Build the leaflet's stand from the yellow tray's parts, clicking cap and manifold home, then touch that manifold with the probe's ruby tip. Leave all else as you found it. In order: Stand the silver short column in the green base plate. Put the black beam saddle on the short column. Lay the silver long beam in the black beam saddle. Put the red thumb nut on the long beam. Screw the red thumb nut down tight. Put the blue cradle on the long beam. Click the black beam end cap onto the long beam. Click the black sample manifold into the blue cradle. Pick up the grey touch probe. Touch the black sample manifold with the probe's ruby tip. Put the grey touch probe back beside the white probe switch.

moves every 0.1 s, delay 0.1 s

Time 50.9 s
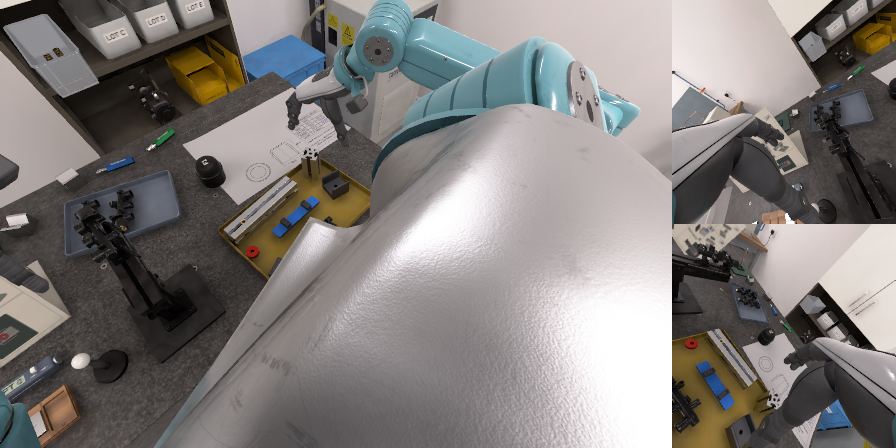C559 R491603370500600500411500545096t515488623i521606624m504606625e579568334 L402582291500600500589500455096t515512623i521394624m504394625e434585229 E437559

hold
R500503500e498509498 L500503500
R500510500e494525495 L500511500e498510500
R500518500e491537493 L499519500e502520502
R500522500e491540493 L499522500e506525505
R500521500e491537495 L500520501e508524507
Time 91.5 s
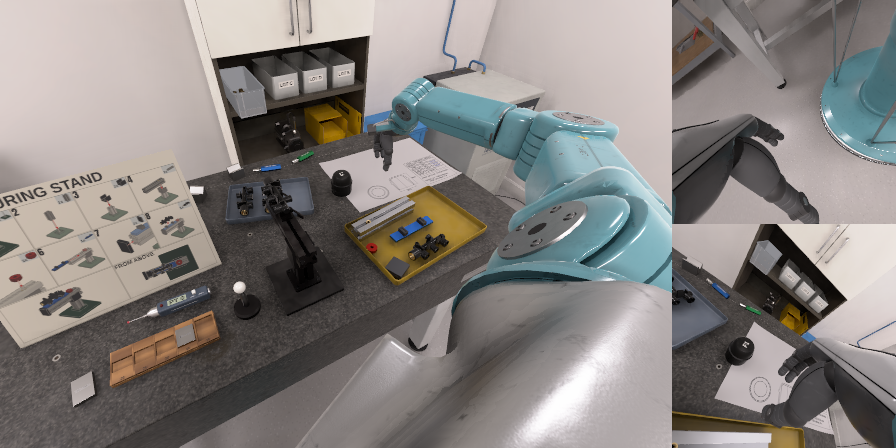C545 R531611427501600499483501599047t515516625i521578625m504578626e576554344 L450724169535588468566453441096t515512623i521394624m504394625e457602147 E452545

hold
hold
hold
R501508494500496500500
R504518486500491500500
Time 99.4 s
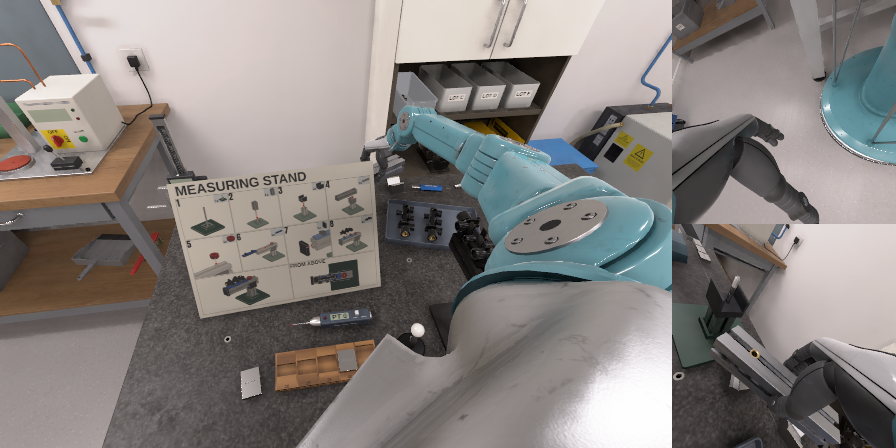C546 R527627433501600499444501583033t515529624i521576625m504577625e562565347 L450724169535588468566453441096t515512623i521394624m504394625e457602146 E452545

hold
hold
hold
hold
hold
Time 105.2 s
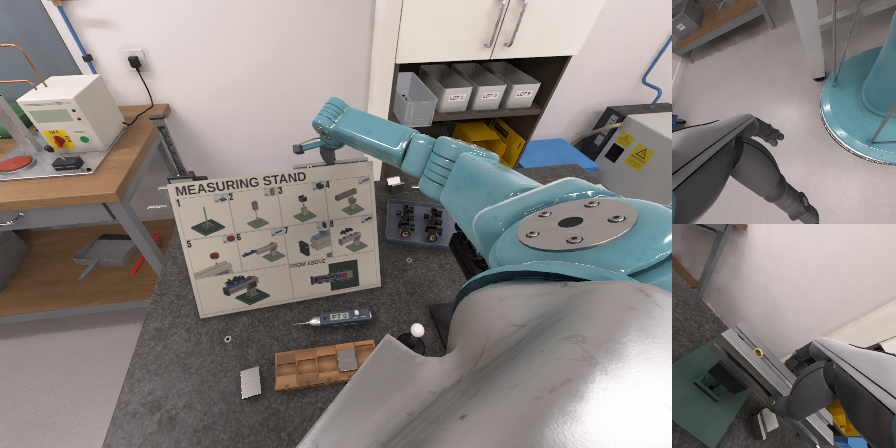C545 R496621427513599502485500599033t515528624i521576625m504577625e545567350 L450724169535588468566453441096t515512623i521394624m504394625e456602147 E452545

R500511499500500502500
R500507499500500502500
R500503500500500502500
hold
hold
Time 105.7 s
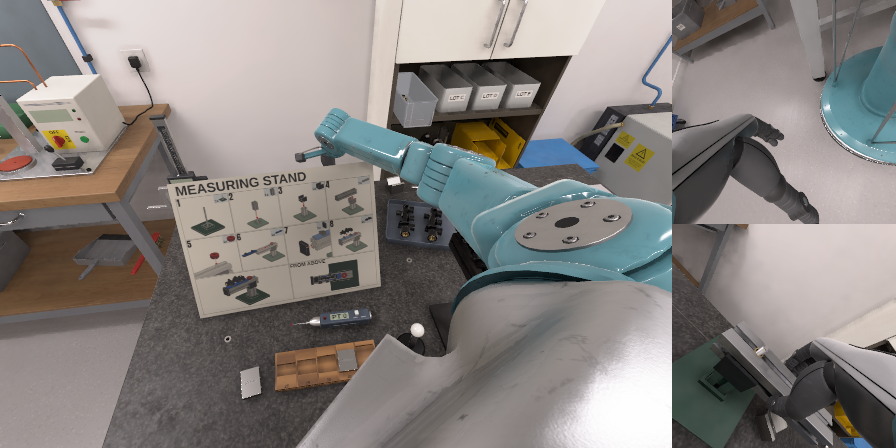C545 R496626427510599502485500599033t515528624i521576625m504577625e545569349 L450724169535588468566453441096t515512623i521394624m504394625e456602147 E452545

R500500499t501508498i500495499m500497499
Rt500503500i500498500m500499500
Rt500499500i500501500m500501500
R499499500t500499500i500501500m500502500
Rt500498500i500502500m500502500
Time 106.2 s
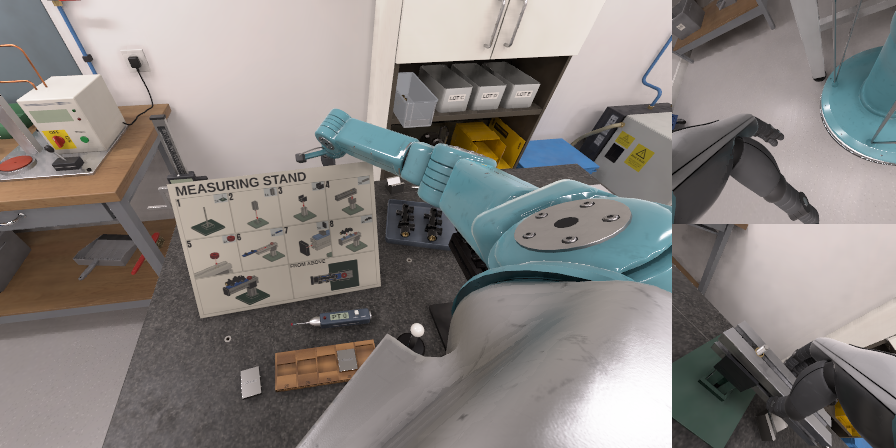C545 R496626427510599502485500599035t515527625i521577625m504578625e545569349 L450724169535588468566453441096t515512623i521394624m504394625e456602147 E452545

Rt500498500i500503500m500503500
Rt500493500i500506500m500505500
Rt500487499i500506500m500506500
Rt501489500i500503500m500503500
Ri500499500m500500501
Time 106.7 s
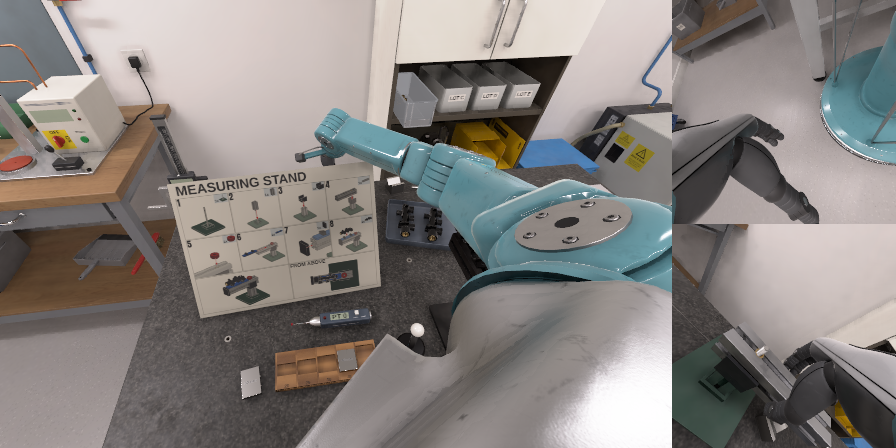C545 R496625427510599502485500599051t514517624i521583625m504584625e545569349 L450724169535588468566453441096t515512623i521394624m504394625e456602147 E452545

R501498500m500497500
R501490500t500499500m500497500
R500479500t500504500i500498500m500497500
R501467499499499500500t500505500i500495500m500495500
R505462497499497501500m500495500e515483504
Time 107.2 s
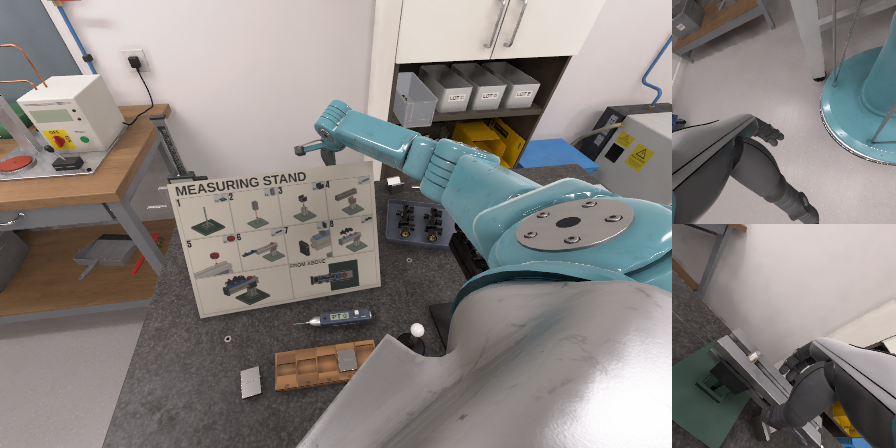C545 R496619427510599502485500599051t515514625i521581625m504581625e546568349 L450724169535588468566453441096t515512623i521394624m504394625e456602147 E452545

R519472489499492503500t500503500i500495500m500495500e538483499
R533487480499487505500t500503500i500498500m500499500e558481492
R540497476498485505500t500507499i500496500m500498500
R537499477498486505500t500501500i500499500
R527501482498490504500
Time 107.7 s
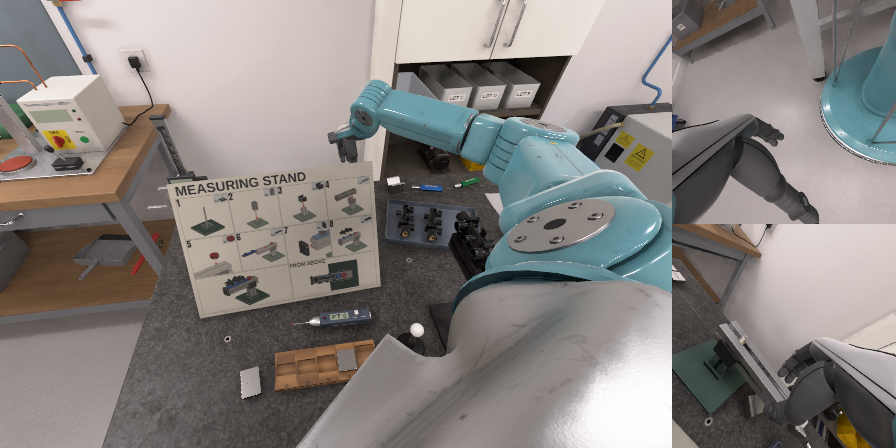C545 R509610419504600501467500594039t515521624i521574625m504576625e567558347 L450724169535588468566453441096t515512623i521394624m504394625e456602147 E452545

R518502488498494503500
R510501494499497502500
hold
hold
hold
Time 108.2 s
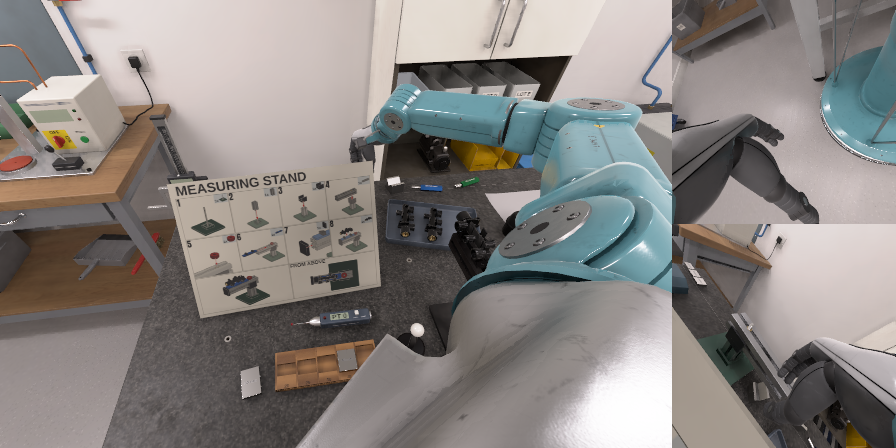C545 R516610414500600500459500591040t515519625i521575625m504575625e579549343 L450724169535588468566453441096t515512623i521394624m504394625e456602147 E452545

hold
hold
R500501501
hold
R500501500
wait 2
B499500499
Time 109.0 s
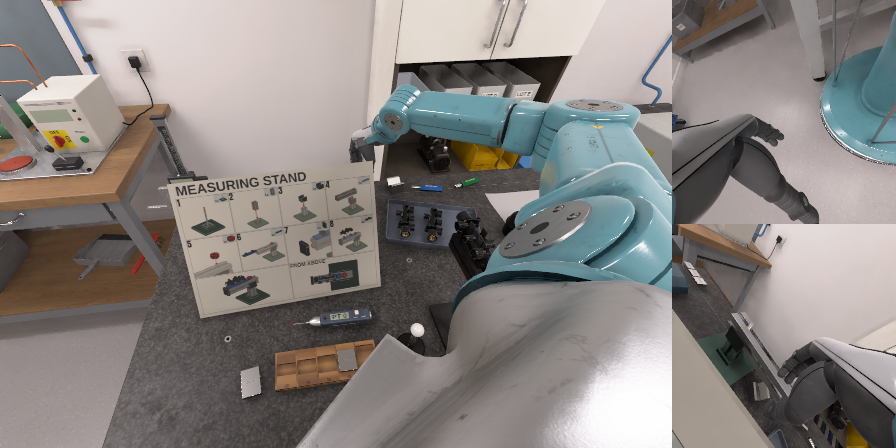C545 R516610415500600500459500591040t515519625i521575625m504575625e579550343 L450724169535588468566453441096t515512623i521394624m504394625e456602147 E452545

B492497494
B481493485
B468489475
B457486467
B449484461
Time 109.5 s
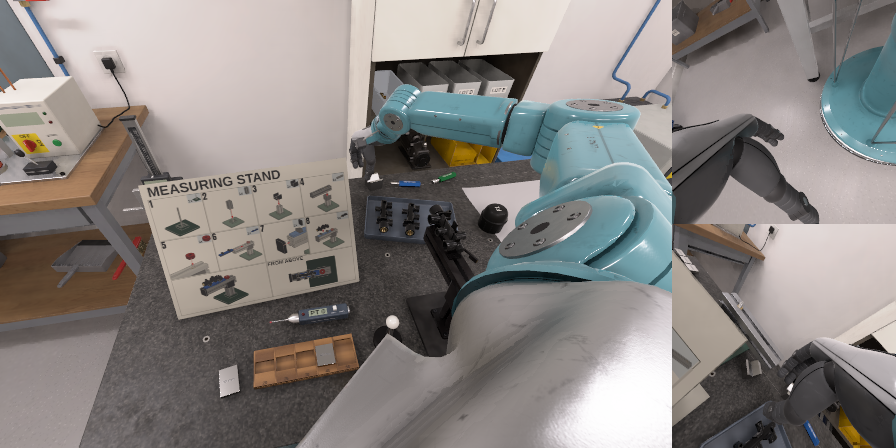C546 R516610415500600500459500591040t515519625i521575625m504575625e575550345 L450724169535588468566453441096t515512623i521394624m504394625e455602147 E452545

B444483457
B444483457
B448483459
B455485464
B464488472
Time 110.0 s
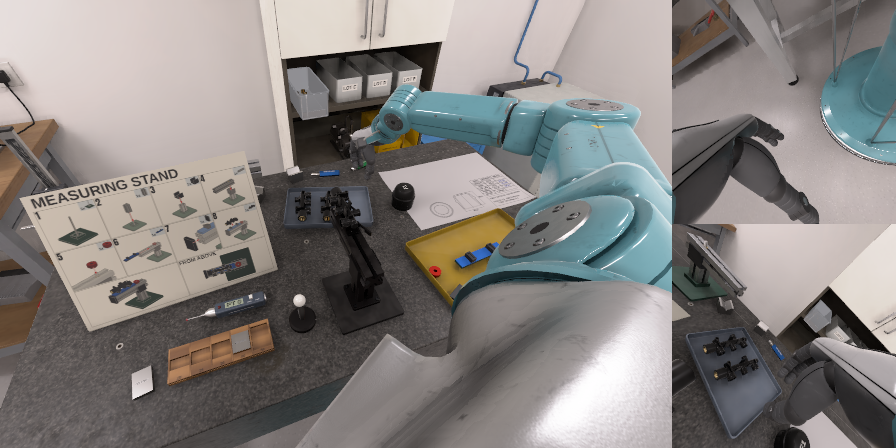C545 R516610415499600500459499591040t515519625i521575625m504575625e578550343 L449724170535588468566453441096t515512623i521394624m504394625e456602147 E452545

B476492481
B489497491
hold
hold
hold
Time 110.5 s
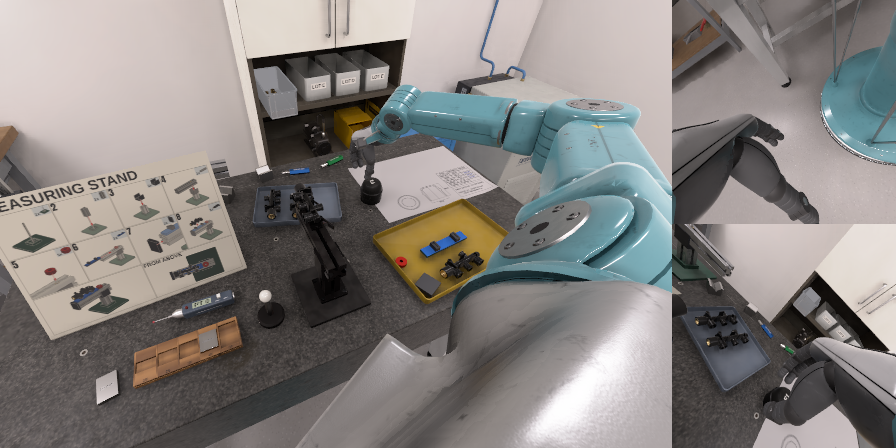C545 R516610415500600500459500591040t515519625i521575625m504575625e579550343 L450724169535588468566453441096t515512623i521394624m504394625e457602147 E452545

hold
hold
hold
R506503489
R514506477
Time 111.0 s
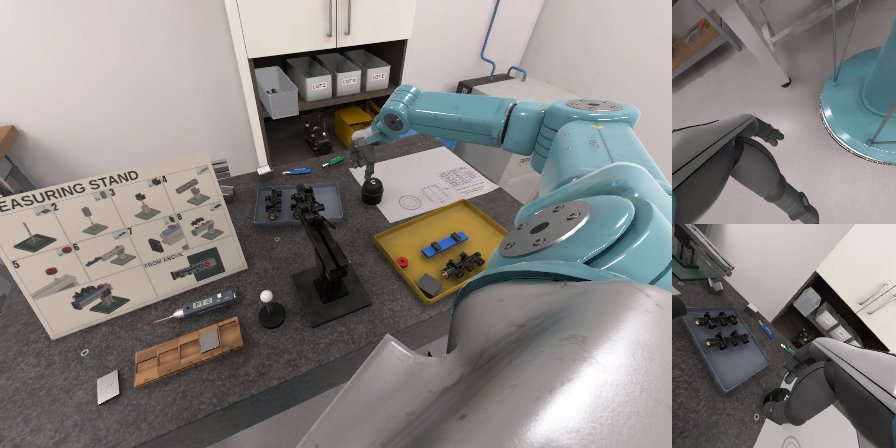C545 R516610414500600500459500591040t515519625i521575625m504575625e579550343 L450724169535588468566453441096t515512623i521394624m504394625e457602147 E452545

R522509465
R525512458
R527516454
R528518454
R527521455
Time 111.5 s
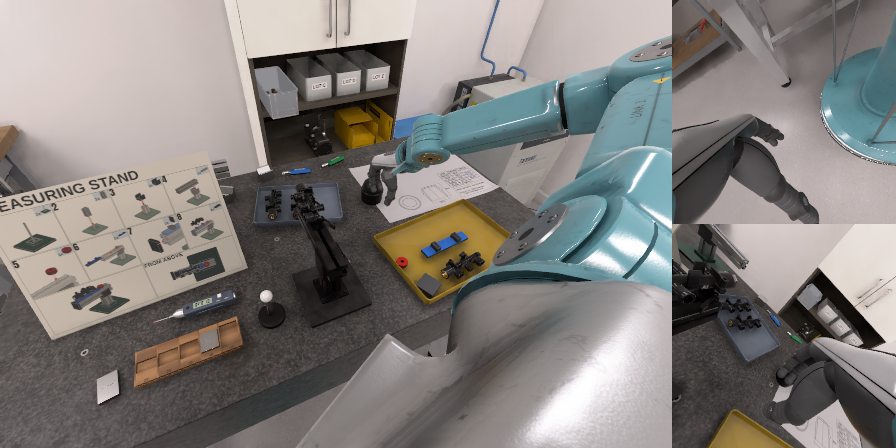C545 R529617394500600501459499591040t515519625i521575625m504575625e588531336 L450724169535588468566453441096t515512623i521394624m504394625e456602147 E452545

R526526457
R523533462
R518537469
R511534481
R506527491
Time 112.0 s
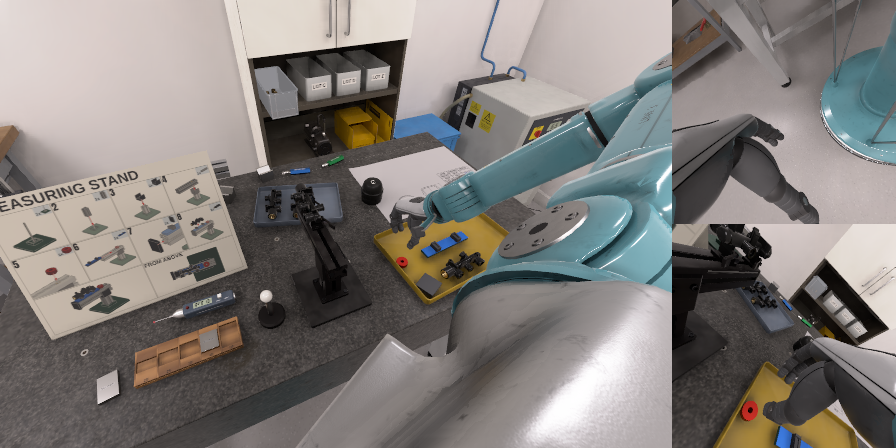C545 R540631376500600500459499591040t515519625i521575625m504575625e593528331 L450724169535588469566453441096t515512623i521394624m504394625e456602147 E452545

R502515497
R501505499
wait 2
R500500500
hold
R499500500
hold
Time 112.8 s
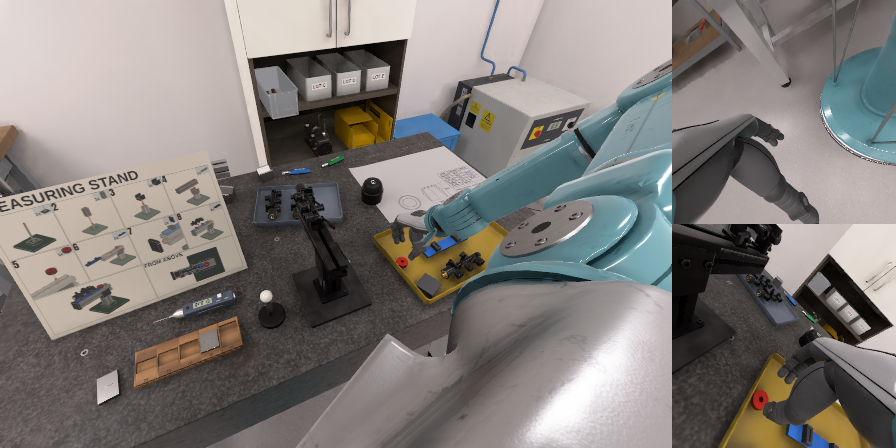C545 R541638373500600500459500591040t515519625i521575625m504575625e592533333 L450724169535588468566453441096t515512623i521394624m504394625e456602147 E452545

hold
hold
R500509500
R500519500
R500526501
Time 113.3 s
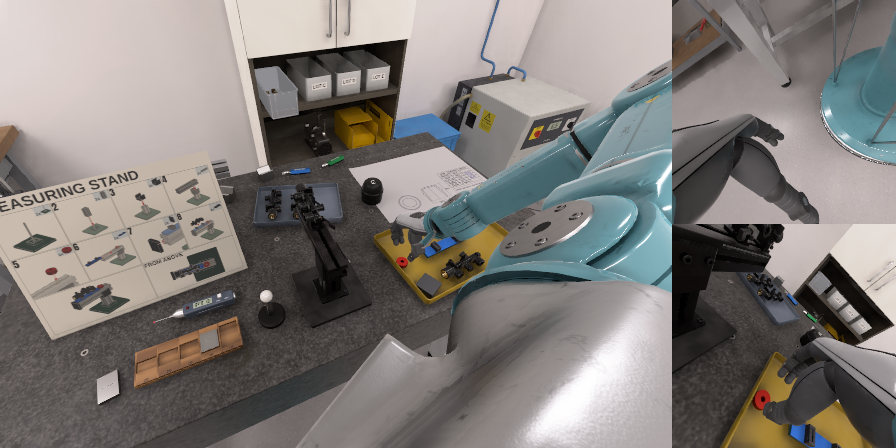C545 R541641373500600500459500591040t515519625i521575625m504575625e592534333 L450724169535588468566453441096t515512623i521394624m504394625e456602147 E452545

R501527501
R501523500
R501517499
R500509500
hold
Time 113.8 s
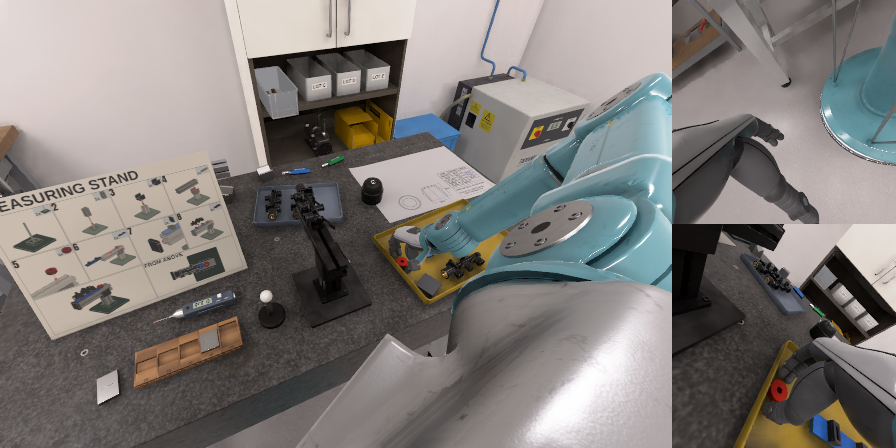C545 R541652373500600500459500591040t515519625i521575625m504575625e588543337 L450724169535588468566453441096t515512623i521394624m504394625e456602147 E452545

R500502500
Rt500503500i500497500m500497500
Rt500505500i500495500m500495500
Rm500495500
Rt500506500i500495500m500495500
Rt500506500i500495500m500495500
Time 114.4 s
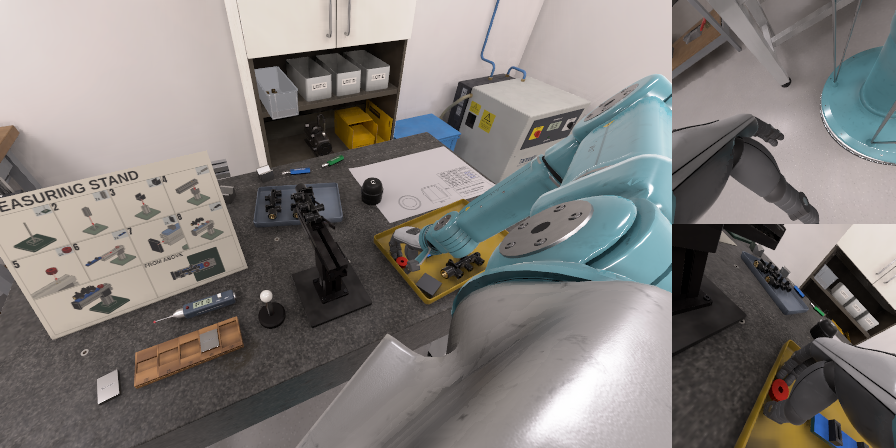C545 R541652373500600500459500591035t515520625i521570625m504570625e588543337 L450724170535588469566453441096t515512623i521394624m504394625e456602147 E452545

Rt500507499i500495500m500495500
Rt500508499i500495500m500495500
Rt500508499i500495500m500495500
Rt500502500i500497500m500497500
Rt500505499i500498499m500499499
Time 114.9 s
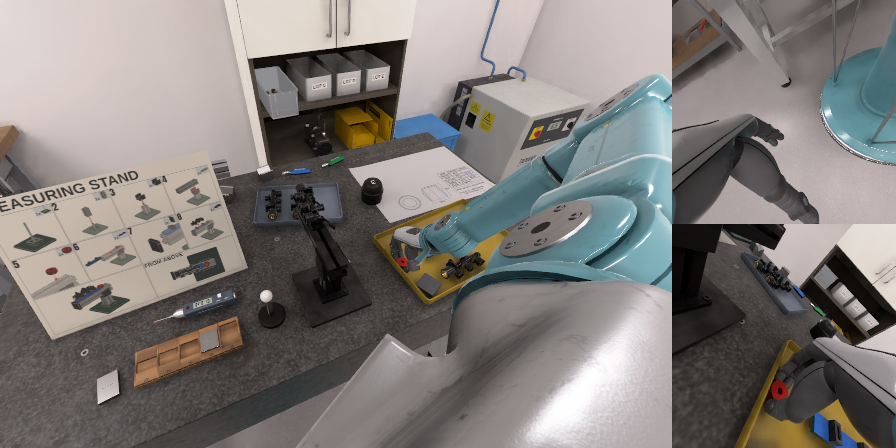C545 R541652373500600500459500591026t515523625i521564626m504564626e588543337 L450724170535588469566453441096t515512623i521394624m504394625e456602147 E452545

Rt501510498i500496499m500498499
hold
Rt501511498i500495499m500497499
Rm500496499
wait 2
R500492500
R500482500
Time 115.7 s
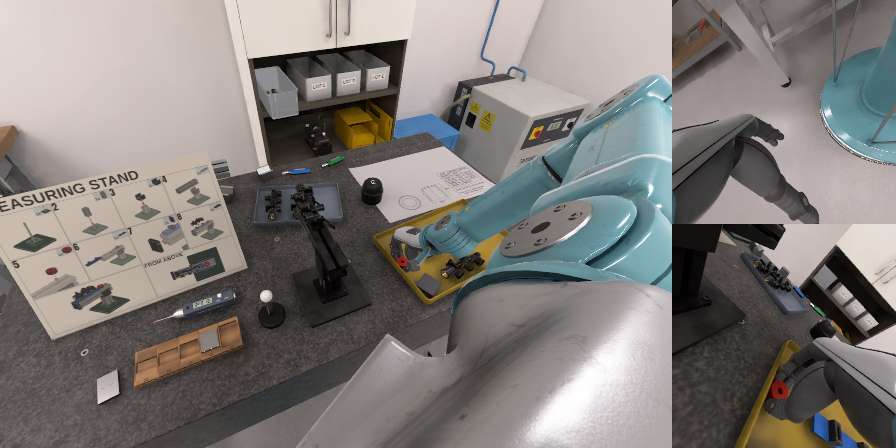C545 R541652373500600500459500591025t515524625i521564626m504564626e588543337 L450724170535588469566453441096t515512623i521394624m504394625e456602147 E452545

R500470501500499500500
R500463502500497500500t500507499i500496499m500497499
R503462509500490500500t500508499
R507463517500482500500t500509498i500495498
R510465526500479500500t501510498
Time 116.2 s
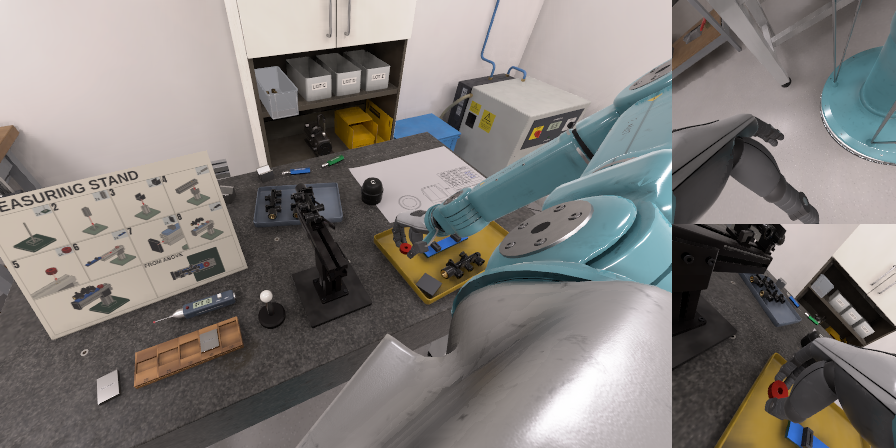C545 R542637375500600500453500588025t515524625i521564626m504564626e592532332 L450724169535588468566453441096t515512623i521394624m504394625e456602147 E452545

R512466531500478500500
R512467534500478501500m500496498
R512469536500478501500
R512472535500479500500
R512475532500481500500
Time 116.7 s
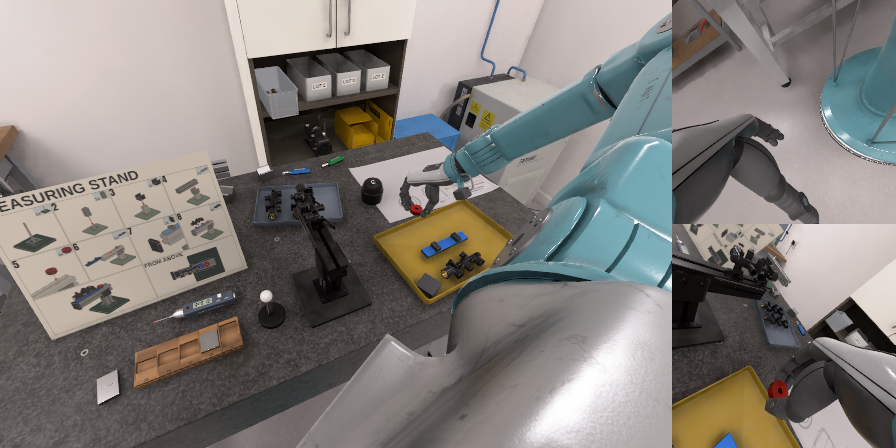C545 R548619391500600501422499563024t515525625i521564625m504564625e588519333 L450724169535588468566453441096t515512623i521394624m504394625e456602147 E452545

R510481525499486500500
R507487517499491500500
R503494508500496500500
hold
hold
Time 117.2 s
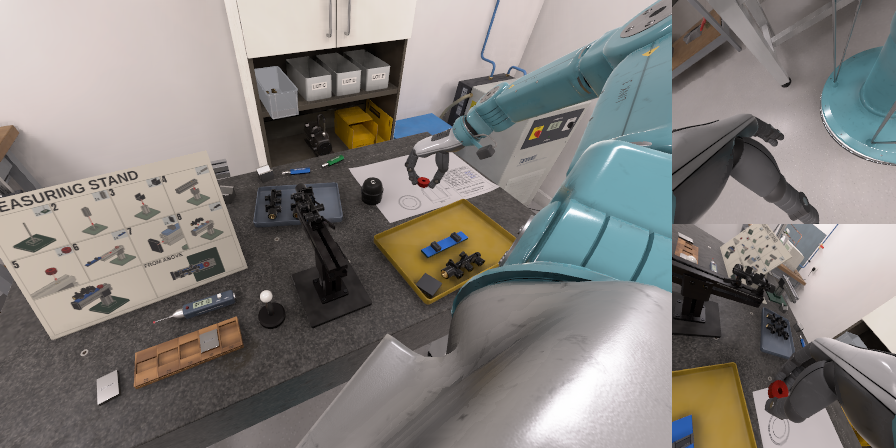C545 R552610402500600500410500544024t515525625i521564625m504564625e584522337 L450724169535588468566453441096t515512623i521394624m504394625e456602147 E452545

R500500500
hold
B502500503
B506499511
B512498522
B518497534
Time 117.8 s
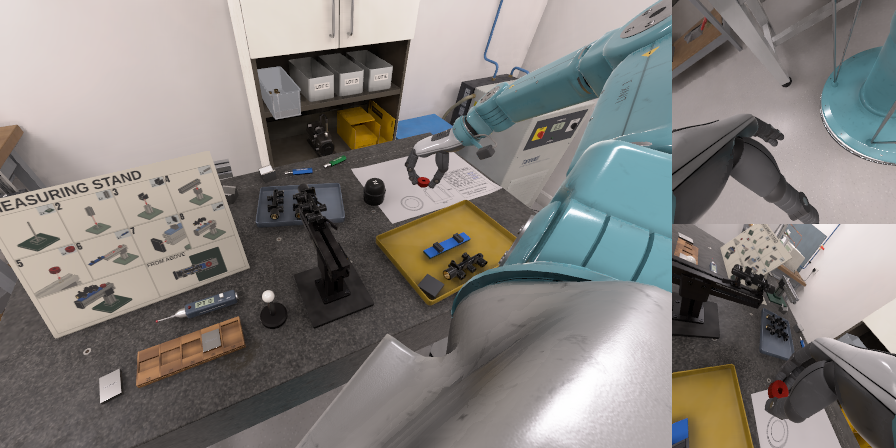C545 R552610403500600500410500544024t515525625i521564625m504564625e584522338 L450724170535588469566453441096t515512623i521394624m504394625e456602147 E452545

B523496545
B528495554
B533495562
B536495568
B538495572
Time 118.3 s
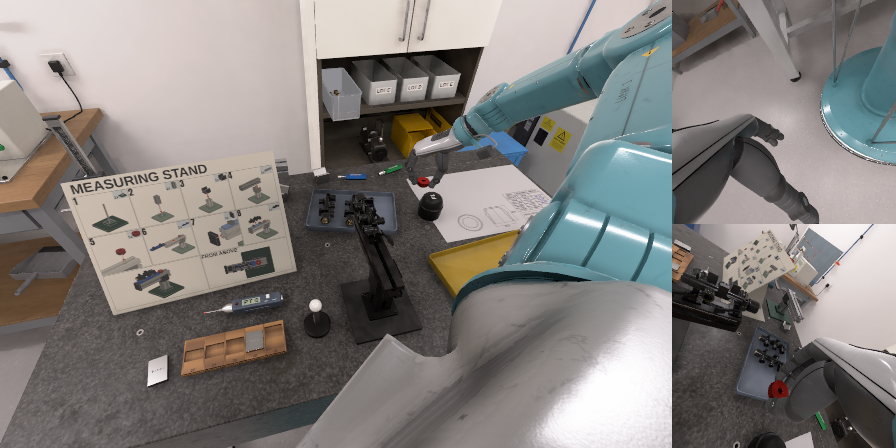C545 R552610403500600500410500544024t515525625i521564625m504564625e584522338 L449724170535588469566453441096t515512623i521394624m504394625e456602147 E452545

B539495575
R500499499 B539495576
B538495574
B537495570
B534495566
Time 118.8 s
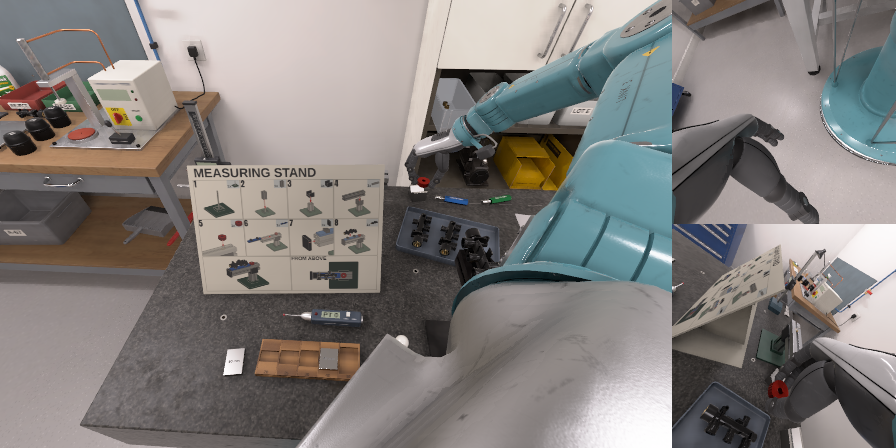C545 R552610402500600500410500544024t515525625i521564625m504564625e580522341 L450724169535588468566453441096t515512623i521394624m504394625e457602147 E452545

B530495559
B526496551
B521497541
B516497530
B510498518
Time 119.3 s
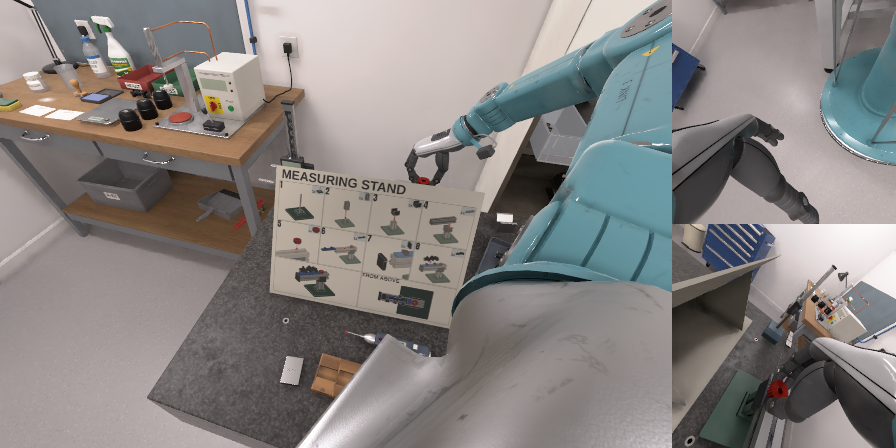C546 R552610402500600500410500544024t515525625i521564625m504564625e584522337 L450724169535588468566453441096t515512623i521394624m504394625e457602146 E452545

B504499508
hold
hold
hold
hold
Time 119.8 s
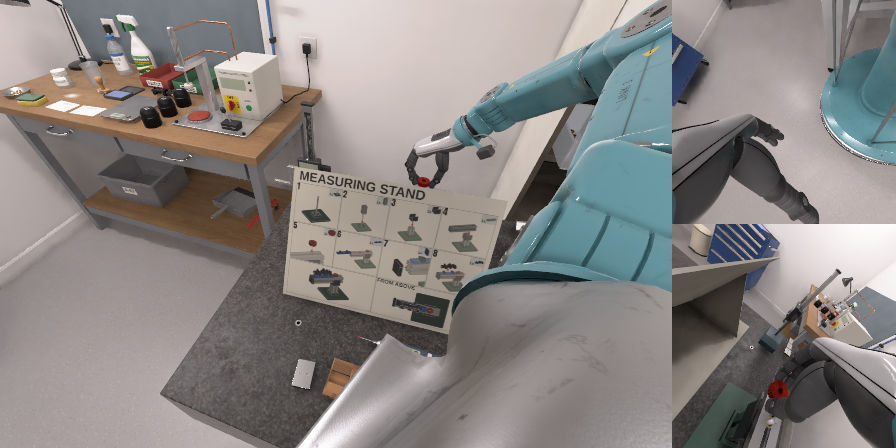C545 R552610403500600500410500544024t515525625i521564625m504564625e584522338 L450724170535588469566453441096t515512623i521394624m504394625e456602147 E452545

R504499503500496500500
R510498506500492500500
R515499508500489500500
R515501508500487500500
R511505506500488500500
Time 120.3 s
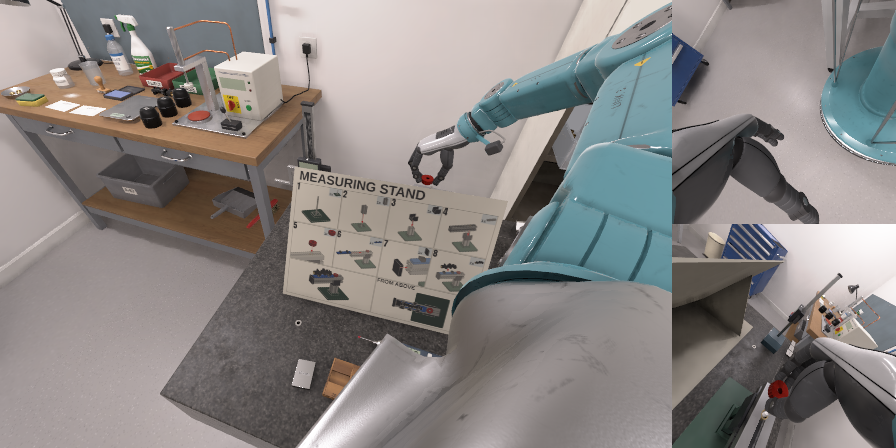C545 R556610405500600500406500535024t515525625i521564625m504564625e584526339 L450724169535588468566453441096t515512623i521394624m504394625e456602147 E452545

R507507503500491500500
R503505501500495500500
R501502500
hold
hold
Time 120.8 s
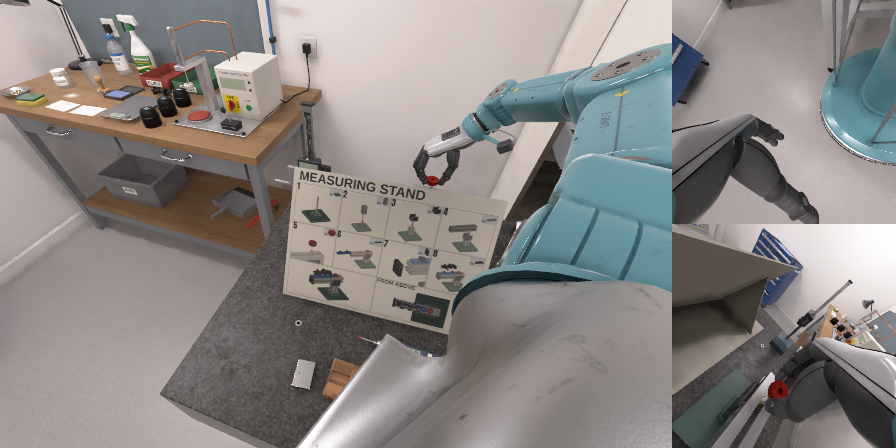C545 R559612406499600500402499522024t515525625i521564625m504564625e584536340 L450724169535588468566453441096t515512623i521394624m504394625e456602147 E452545

hold
hold
hold
R501499500
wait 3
R499500500500508500500
